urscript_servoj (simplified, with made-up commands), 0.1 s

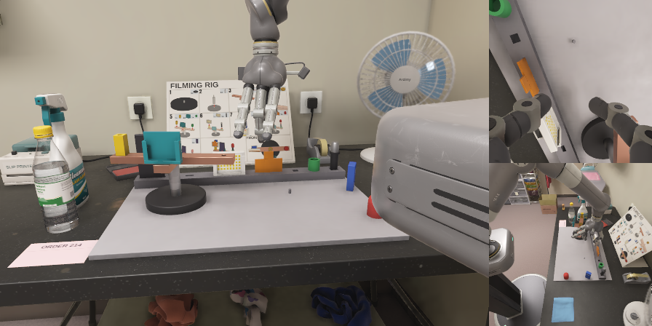R joints 4 42 3 88 -16 62 -160, 658 -9 164, -5 5 -100, -77 64 7, 45, tips 0 -35 176, 30 122 159, 0 33 178, -30 125 157. Torso joints 752. Camera -33 357 330, 87 -39 -30, -42 -91 -2
servoj([0.0729, 0.7245, 0.0523, 1.5411, -0.2811, 1.0903, -2.7854])
rq_move(180)
set_thumb([0.000, -0.035, 0.176])
set_index([0.030, 0.122, 0.159])
set_middle([0.000, 0.033, 0.178])
set_ring([-0.030, 0.125, 0.157])
set_torso([0.752])

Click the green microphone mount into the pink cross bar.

servoj([0.1372, 0.7557, 0.0400, 1.5309, -0.2772, 1.0497, -2.8076])
rq_move(179)
set_thumb([0.000, -0.035, 0.175])
set_index([0.030, 0.125, 0.157])
